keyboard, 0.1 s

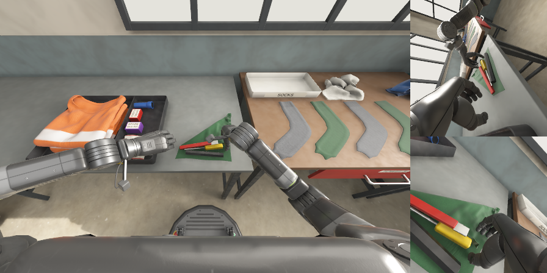R 96 544 349, 0 100 0, -9 0 100, 50, tips 15 14 125, 21 80 126, 4 80 125, -12 80 122, -28 82 109. L -167 480 293, 0 81 58, -98 12 -17, 35, tips 15 -22 124, 21 -72 125, 4 -72 125, -12 -72 122, -28 -74 109. Base. Head 0 52. Camera 561, 0 82 58, 100 0 0

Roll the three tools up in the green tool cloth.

R> x3 thumb 0 3 0 index 0 -3 0 middle -1 -3 0 ring 0 -3 0 little 0 -3 0 L> x1
